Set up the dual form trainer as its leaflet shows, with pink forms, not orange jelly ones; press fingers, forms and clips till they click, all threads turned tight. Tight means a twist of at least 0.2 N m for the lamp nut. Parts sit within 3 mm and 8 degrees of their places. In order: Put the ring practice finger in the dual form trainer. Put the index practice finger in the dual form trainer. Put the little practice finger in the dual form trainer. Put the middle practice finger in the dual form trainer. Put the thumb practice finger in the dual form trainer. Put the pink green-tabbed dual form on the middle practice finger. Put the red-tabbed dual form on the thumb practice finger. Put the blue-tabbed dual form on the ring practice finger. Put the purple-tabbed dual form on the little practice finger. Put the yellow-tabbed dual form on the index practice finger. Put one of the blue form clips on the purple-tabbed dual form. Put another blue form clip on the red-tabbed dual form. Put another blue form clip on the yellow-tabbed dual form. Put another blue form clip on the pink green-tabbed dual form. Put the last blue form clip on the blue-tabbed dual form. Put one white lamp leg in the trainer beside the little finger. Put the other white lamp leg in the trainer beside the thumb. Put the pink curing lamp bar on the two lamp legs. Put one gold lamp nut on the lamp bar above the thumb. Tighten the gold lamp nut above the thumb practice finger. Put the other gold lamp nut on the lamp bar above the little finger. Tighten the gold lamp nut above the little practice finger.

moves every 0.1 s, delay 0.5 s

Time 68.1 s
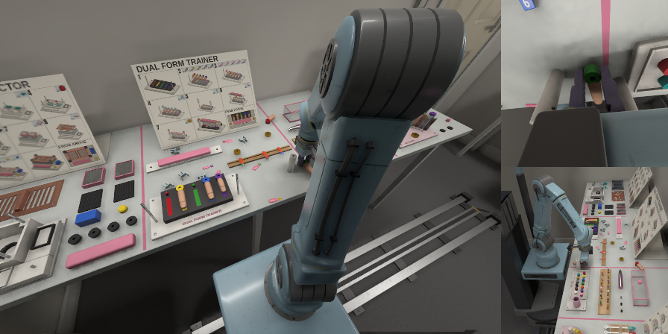C549 R544624361500600499591501541021e532521299

R454463493
R447473488500501500500
R444485484
R442494481
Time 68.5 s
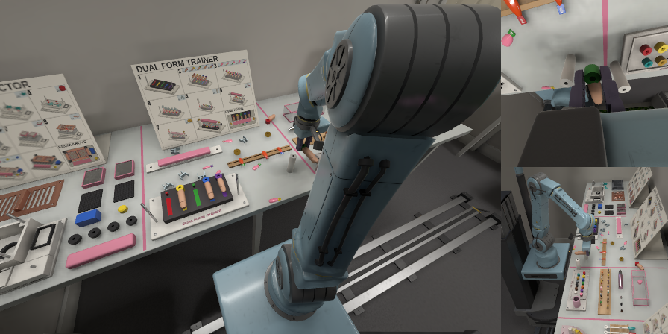C549 R541608364500600499591500541021e531519291

R442503479
R443509478
R445515477499501500500
R446518477
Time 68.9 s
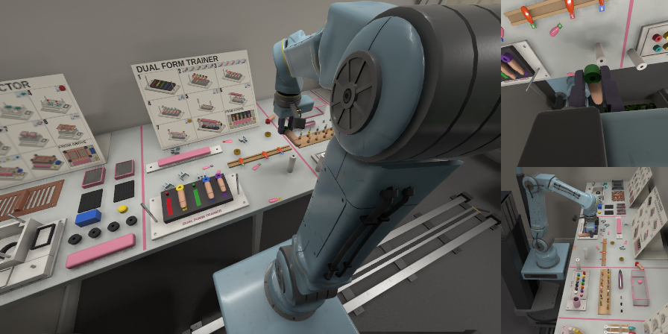C549 R523590362500600500591500541021e530518282

R447521477
R449525476
R452528477
R455530479500501501500
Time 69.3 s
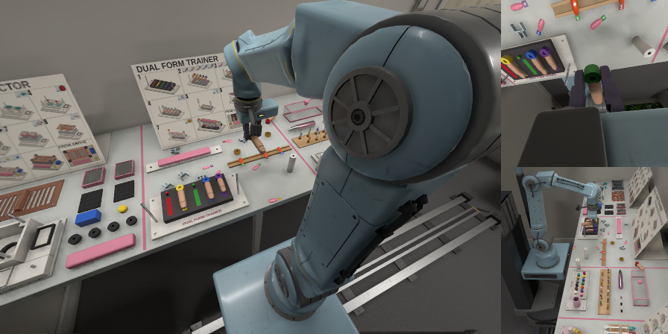C549 R495588353501600500592499540021e528518280

R463529482
R473526486
R484520492
R492513496
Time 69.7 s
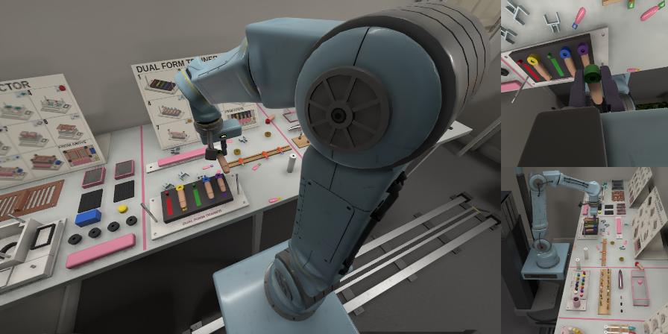C549 R472598342501600499592499539021e523518285

R498506499
R500502500
hold
hold
